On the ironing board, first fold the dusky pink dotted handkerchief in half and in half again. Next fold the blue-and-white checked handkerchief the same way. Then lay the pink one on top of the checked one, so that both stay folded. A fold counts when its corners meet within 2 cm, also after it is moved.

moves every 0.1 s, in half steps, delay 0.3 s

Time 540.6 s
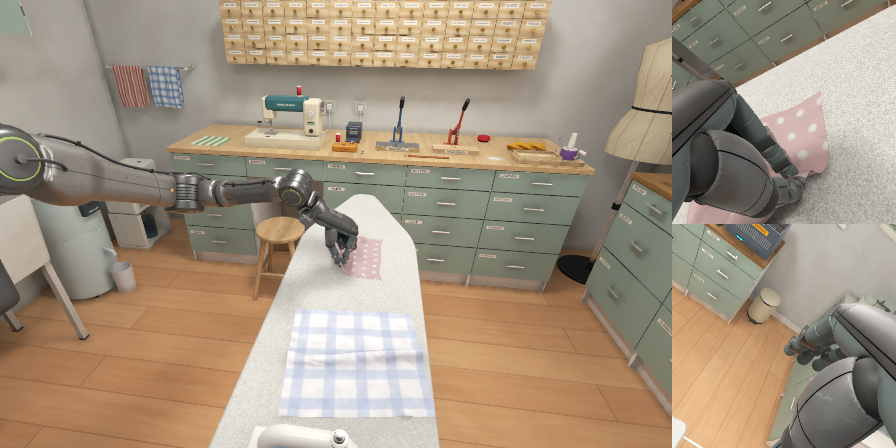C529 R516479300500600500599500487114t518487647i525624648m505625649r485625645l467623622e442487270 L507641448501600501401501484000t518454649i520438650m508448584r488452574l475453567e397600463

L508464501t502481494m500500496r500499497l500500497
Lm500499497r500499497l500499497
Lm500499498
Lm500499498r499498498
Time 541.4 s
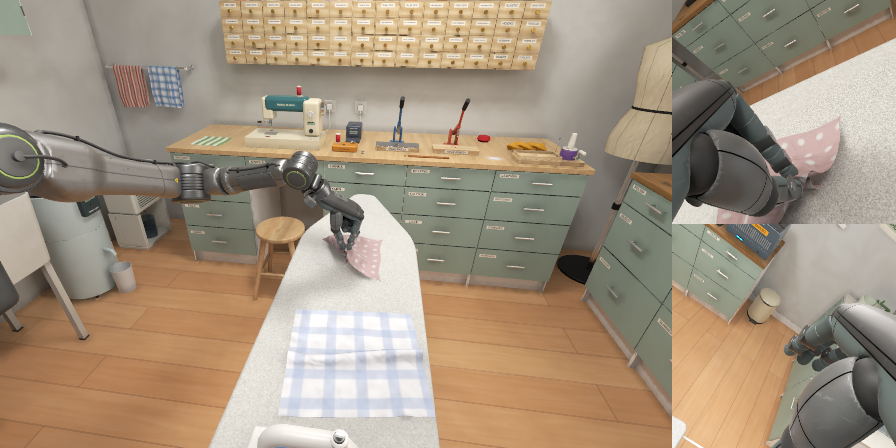C529 R516479299500600500599500487114t518487647i525624648m505625649r485625645l467623622e442487270 L510631449501600501401502484000t517454649i520437650m508446575r488449567l474450561e401593465

L505498498499502513500
L514498498497504527500
L524496495496504540500
L527496492496506544500
L528496491495506546500
L527496492495506546500
L525498493494506548500
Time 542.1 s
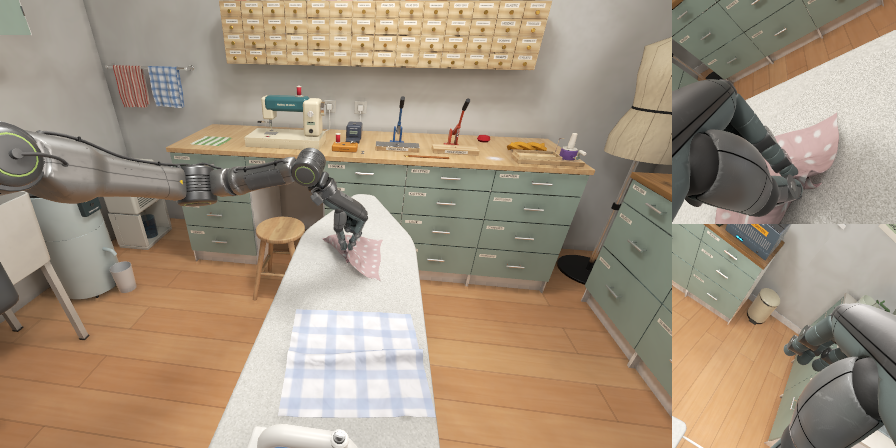C529 R516478299500600500599500487114t518487647i525624648m505625649r485625645l467623622e442487270 L512631449491600499402491485000t517454649i520437650m508446575r488449567l474450561e409594461

L525500493497506547500
L526504492497508547500
L526506492497506542500
L526510490499506532500
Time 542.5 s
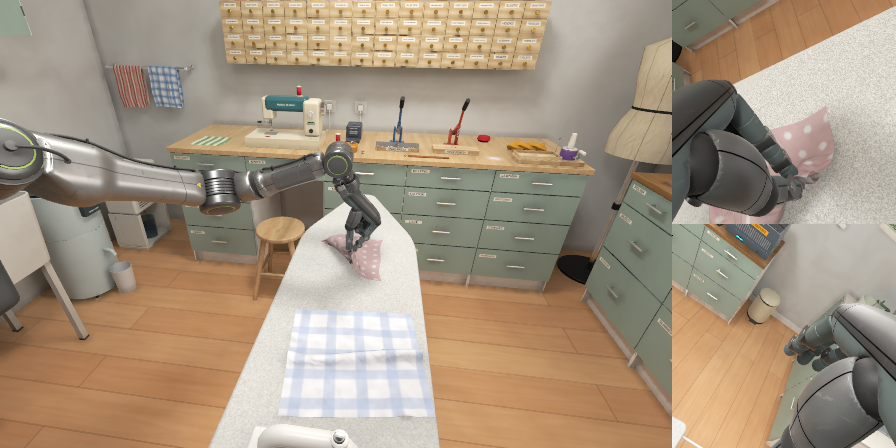C529 R516479299500600500599500487114t518487647i525624648m505625649r485625645l467623622e442488270 L515631448467594496406467488000t517454649i520437650m508446575r488449567l474450561e427593451

L527516488
L527522488
L528526491
L527528492
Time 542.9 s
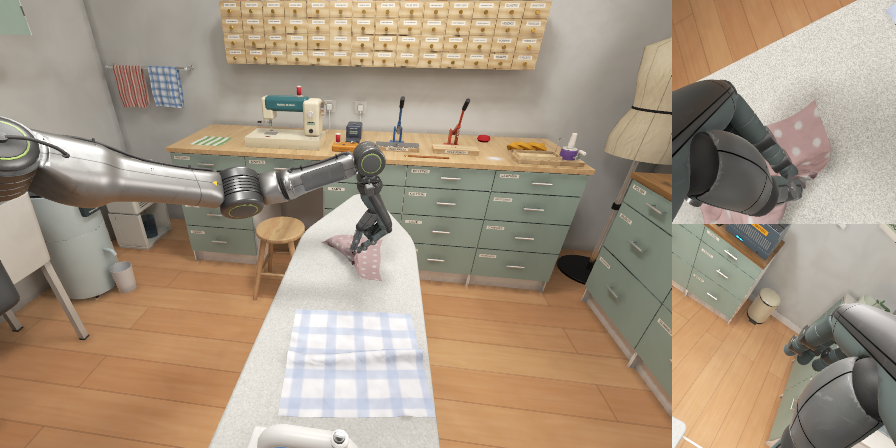C529 R516479299500600500599500487114t518487647i525624648m505625649r485625645l467623622e443488270 L519632447446584495417445493000t517454649i520437650m508446575r488449567l474450561e444587438

L527526492
L518520493
hold
L502502496
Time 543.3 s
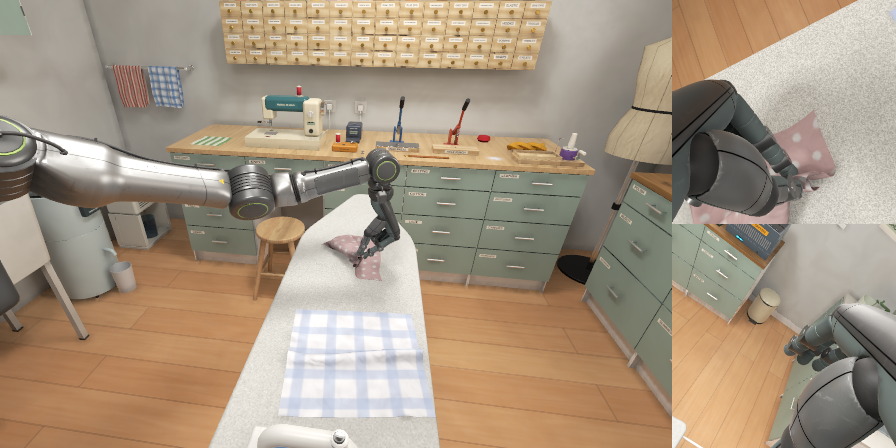C529 R516478299500600500599500487114t518487647i525624648m505625649r485625645l467623622e442488270 L524636446442582496419442494000t517454649i520437650m508446575r488449567l474450561e451584431

hold
L495496498500500500500
L495496498
hold
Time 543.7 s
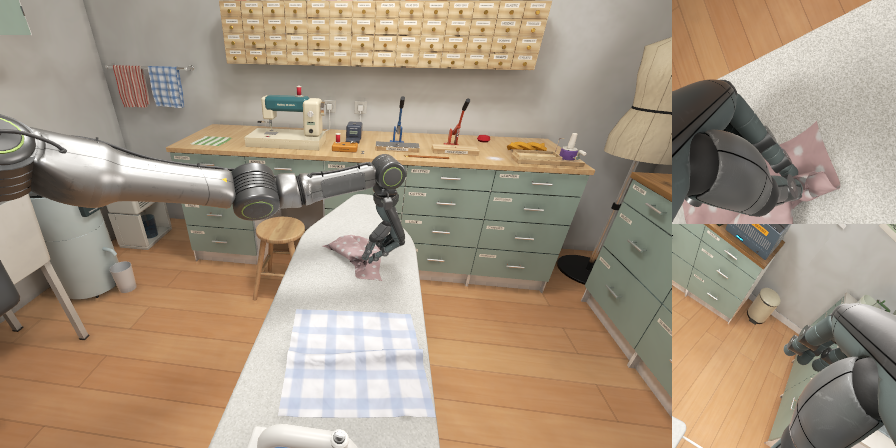C529 R516479299500600500599500487114t518487647i525624648m505625649r485625645l467623622e442488270 L527639446442582496419442494000t517454649i520437650m508446575r488449567l474450561e454582427

hold
L477490497500502500500
L458484497500506500500
L438478497500510500500
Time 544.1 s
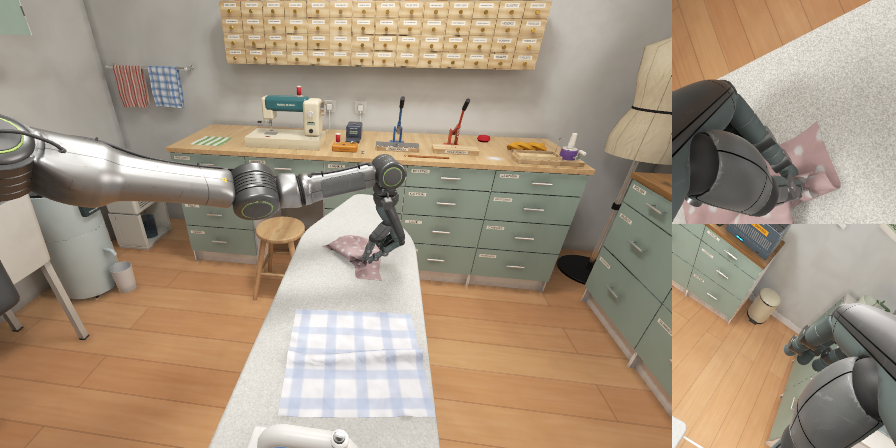C529 R516479299500600500599500487114t518487647i525624648m505625649r485625645l467623622e442487270 L527639446442582496419442494000t517454649i520437650m508446575r488449567l474450561e454582427

L429476497500510500500
L425482495500510500500
L428492494497510501500
L432504496497510501500
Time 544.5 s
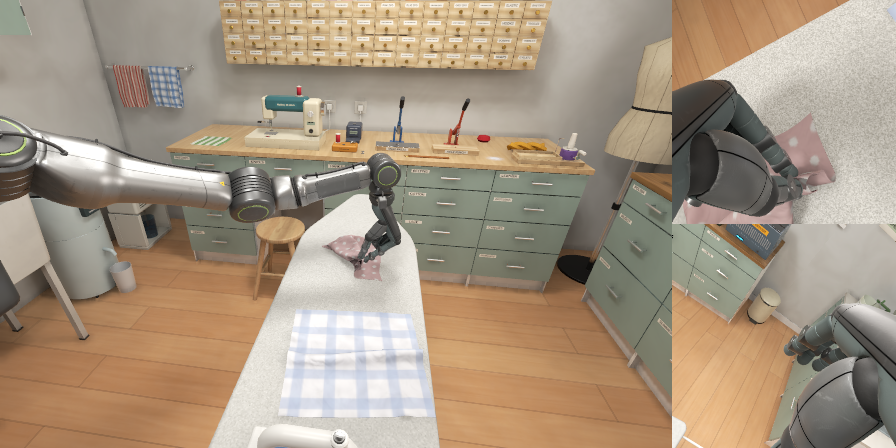C529 R516479299500600500599500487114t518487647i525624648m505625649r485625645l467623622e442487270 L523637445442582498418442495000t517454649i520437650m508446575r488449567l474450561e450586431

L440514497497510501500
L455524498
L475532498499506502500
L498536495
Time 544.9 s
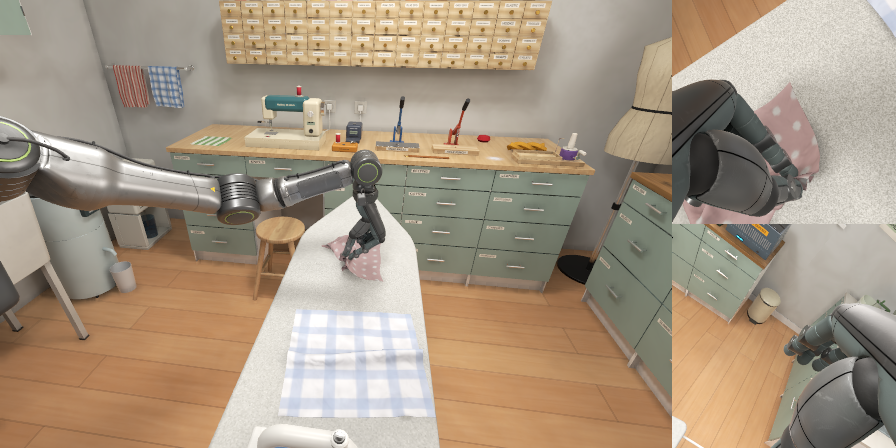C529 R516479299500600500599500487114t518487647i525624648m505625649r485625645l467623622e442487270 L512636445443582501418443500000t517454649i520437650m508446575r488449567l474450561e439593440

L514536493
L528528491
L537520490
L542510488
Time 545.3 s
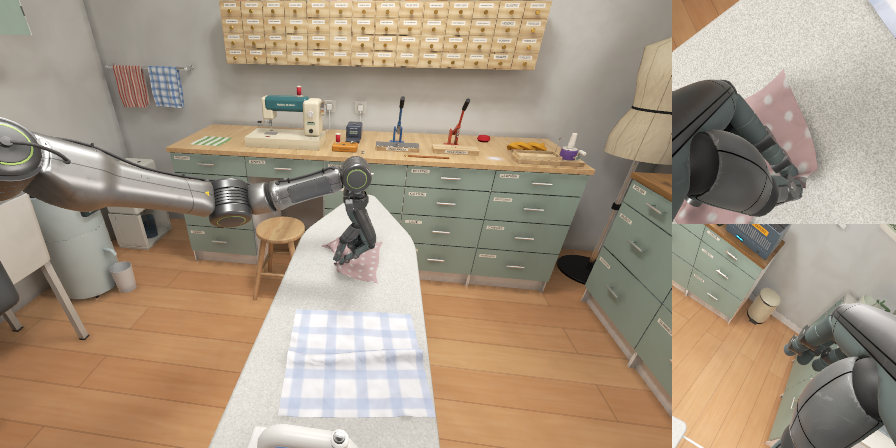C529 R516478299500600500599500487114t518487647i525624648m505625649r485625645l467623622e442487270 L507641445442582503418442504000t517454649i520437650m508446575r488449567l474450561e434597442

L543504491
L544500489
L542498490
L529496493
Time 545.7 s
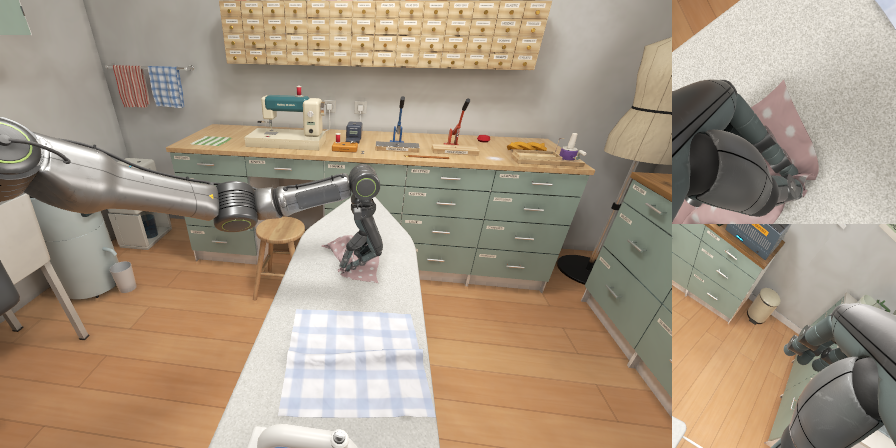C529 R516479299500600500599500487114t518487647i525624648m505625649r485625645l467623622e442488270 L512645444442581502419442504000t517454649i520437650m508446575r488449567l474450561e440596436

L516496494
hold
hold
hold
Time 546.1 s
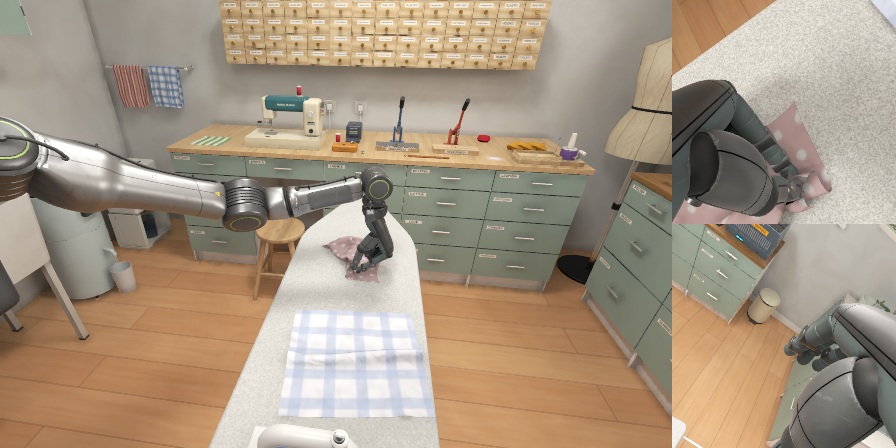C529 R516479299500600500599500487114t518487647i525624648m505625649r485625645l467623622e442488270 L519645443442581502419442504000t517454649i520437650m508446575r488449567l474450561e447592431

hold
hold
L496494498t501489496i501508497m500501503r500501502l501501502
L496492498t501504498i499491500m500502508r500501504l501501503
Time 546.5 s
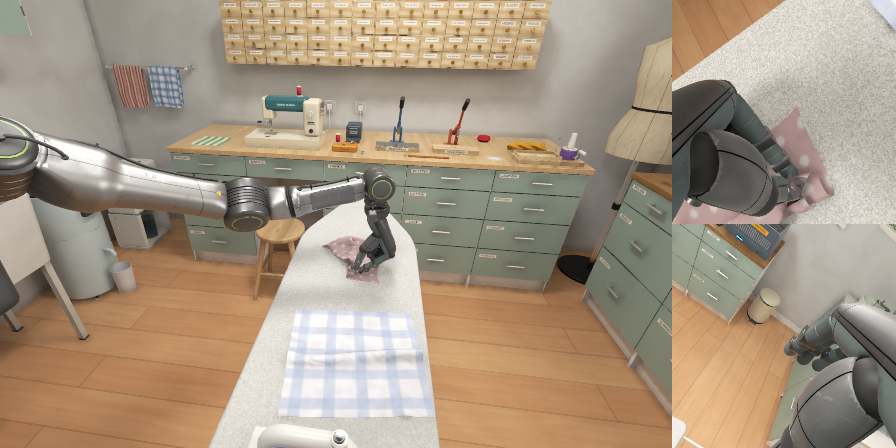C529 R516479299500600500599500487114t518487647i525624648m505625649r485625645l467623622e442487270 L520645443442582503419442504000t517454649i520437650m508446575r488449567l474450561e447592430

L496490498t501514499i498482501m500501508r500502509l501502508
Lt501516499i498484499m500500506r500501506l500502505
L496492498t500511500i498487499r500500503l500501502
L496494498i499489499m500500503r500500502l500500502
L496492498i499491501m500500503
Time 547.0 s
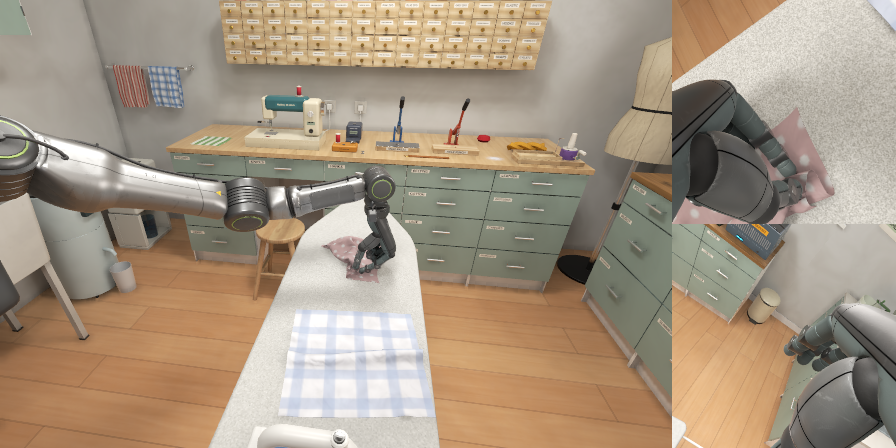C529 R516479299500600500599500487114t518487647i525624648m505625649r485625645l467623622e442487270 L520645443442582503419442504000t518458648i519431649m508448582r488451572l475452565e447592430

Li499492501r500500502
L499490497501500498500i499493502m500500502r500500502l501500502
L500474500499498488500
L500456504499498478500r500501501
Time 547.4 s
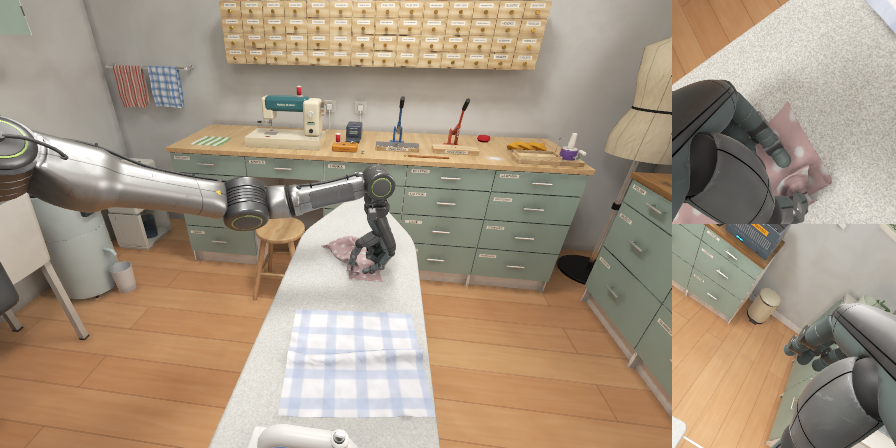C529 R516479299500600500599500487114t518487647i525624648m505625649r485625645l467623622e442487270 L520644443442582503419442504017t518469648i518421648m508448586r488451576l474453569e447591430

L494444515499498469500i499499501
L482440527499498462500i500504500
L458452549498496460500i500505499
L437466573498494460500i501505499
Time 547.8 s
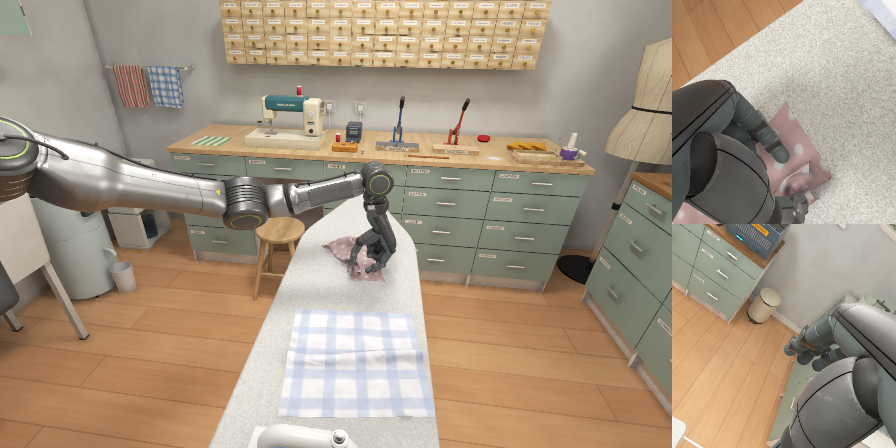C529 R516479299500600500599500487114t518487647i525624648m505625649r485625645l467623622e442487270 L521641443446584502416446504020t518469648i518415650m508448588r488452578l475453571e445592433

L422478592498494460500
L413484602498492460500i500501500
L413486602498492460500
L415486598497492462500
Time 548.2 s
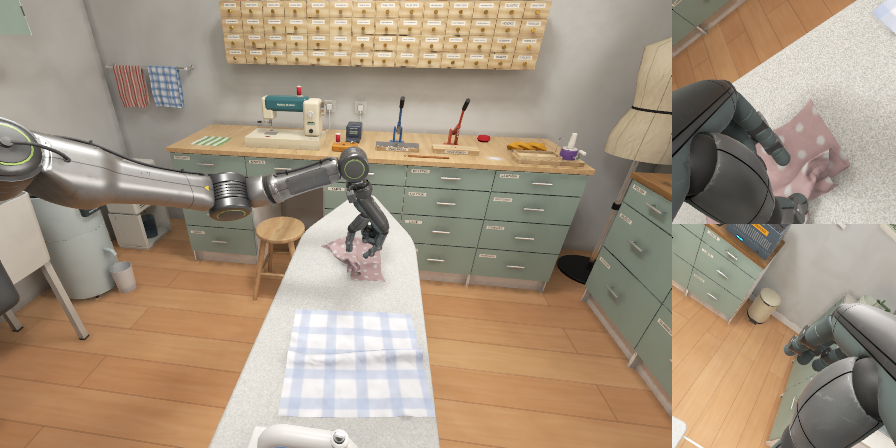C529 R516479299500600500599500487114t518487647i525624648m505625649r485625645l467623622e442487270 L518634449464593502407464502018t518469648i518419649m508448588r488452578l475453571e430593448

L422486588498494464500
L434488576499494469500
L452490555499496478500
L471494531
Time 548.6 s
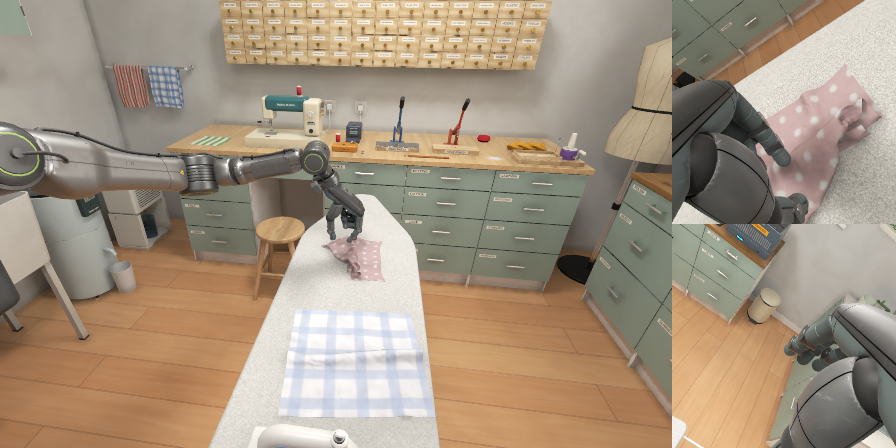C529 R516479300500600500599500487114t518487647i525624648m505625649r485625645l467623622e442487270 L506633465485599501401485498017t518469648i518420649m508448588r488452578l475453571e404586467

hold
hold
hold
hold
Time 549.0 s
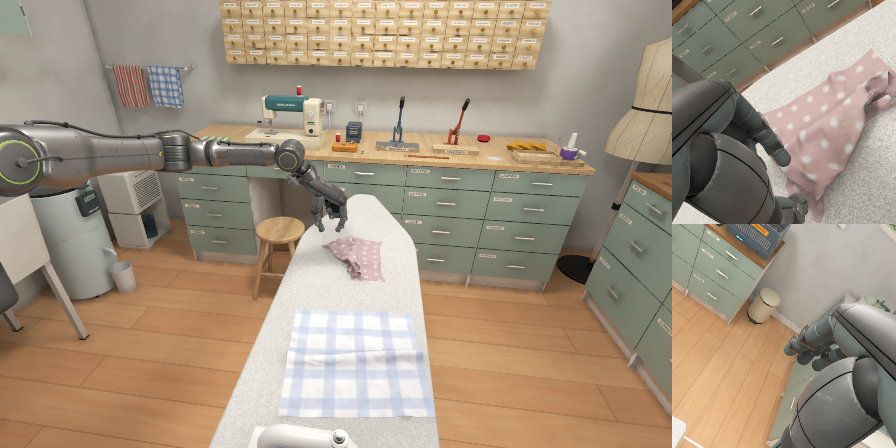C529 R516478299500600500599500487114t518487647i525624648m505625649r485625645l467623622e442487269 L498632475499600500400499496017t518469648i518420649m508448588r488452578l475453571e387574476

hold
hold
L502500477499500502500
L510504452499500506500
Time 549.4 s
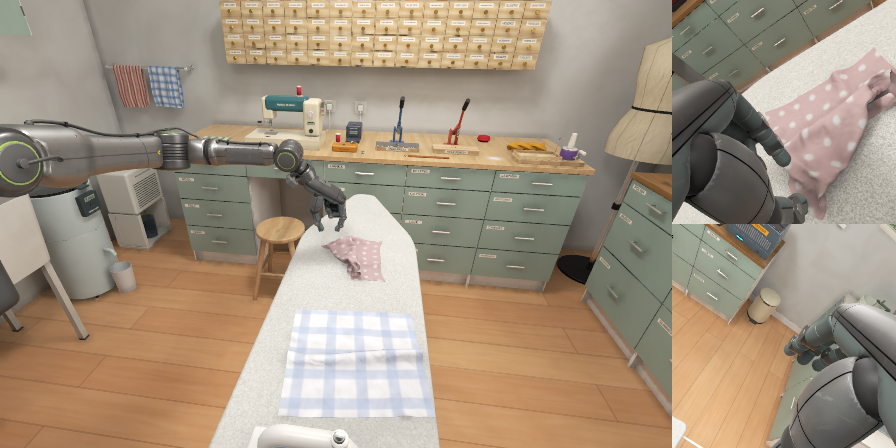C529 R516479299500600500599500487114t518487647i525624648m505625649r485625645l467623622e442487270 L498632476499600500400499496017t518469648i518420649m508448588r488452578l475453571e386574477

L517508422500500511500
L525510404501500513500
L526512391500500515500
L528514388500500515500
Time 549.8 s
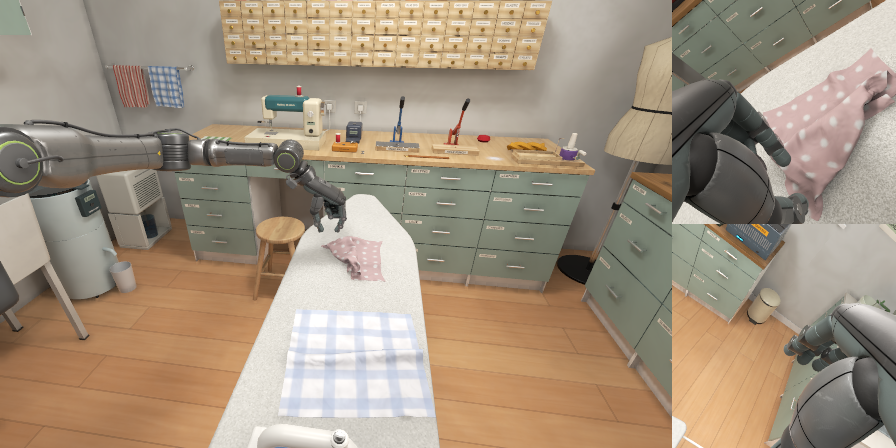C529 R516479300500600500599500487114t518487647i525624648m505625649r485625645l467623622e443487270 L498632473498600500400498496017t518469648i518420649m508448588r488452578l475453571e387575476

L527514389499500517500
L526514396500500515500
L519522417501500513500
L513530440500500509500
